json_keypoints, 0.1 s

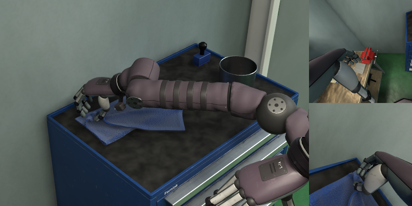R 771 -690 993, 25 -18 -95, 92 -28 29, 24, tips 15 22 139, 21 61 140, 4 62 140, -12 62 136, -27 64 121. L 411 -51 1264, 0 0 -100, -100 0 0, 114, tips 15 24 137, 21 -109 141, 4 -109 141, -13 -110 136, -28 -111 118. Camera 584 534 1916, 0 -81 -58, -100 -1 2
{"right": {"points": [741.0, -668.8, 1106.8, 750.8, -683.9, 986.1, 791.2, -696.2, 999.0], "thumb": [15.0, 22.4, 139.3], "index": [20.8, 61.3, 140.4], "middle": [4.0, 61.8, 140.2], "ring": [-12.5, 61.7, 135.6], "little": [-27.4, 64.3, 121.0]}, "left": {"points": [411.5, -51.4, 1384.1, 344.3, -51.2, 1264.2, 478.5, -51.2, 1264.0], "thumb": [15.0, 24.4, 137.4], "index": [21.1, -109.3, 140.6], "middle": [4.0, -109.3, 140.5], "ring": [-12.6, -110.0, 135.9], "little": [-28.1, -111.1, 118.1]}}

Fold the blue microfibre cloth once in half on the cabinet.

{"right": {"points": [743.1, -668.4, 1114.9, 756.4, -685.6, 994.8, 796.2, -697.6, 1009.0], "thumb": [15.1, 22.2, 139.4], "index": [20.8, 61.1, 140.4], "middle": [4.0, 61.4, 140.3], "ring": [-12.4, 61.8, 135.5], "little": [-27.5, 64.5, 121.0]}, "left": {"points": [411.5, -51.2, 1384.1, 344.4, -51.2, 1264.1, 478.6, -51.2, 1264.1]}}
